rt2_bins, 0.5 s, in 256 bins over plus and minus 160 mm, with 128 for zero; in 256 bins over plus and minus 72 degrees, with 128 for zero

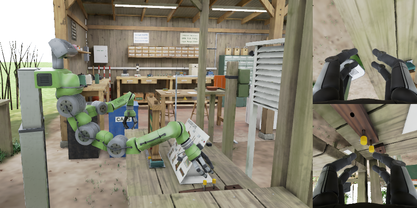R 665 -579 837, 52 -38 -77, 59 80 0, 38, tips 18 -27 146, 18 26 147, -18 27 147, -18 -26 146. L 574 419 802, -2 -7 -100, 82 -57 2, 34, tips 18 25 147, 18 -25 147, -18 -25 147, -18 25 146. Base. Camera -2 -1519 1364, 38 91 -18, 92 -38 1

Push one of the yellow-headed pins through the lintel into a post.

0 127 128 96 128 128 129 178 128 128 128 128 128 128 128 128 128 128 128 128 128 128 128 128 128 128 186 128 128 128 128 128 128 128 128 128 128 128 128 128 128 128
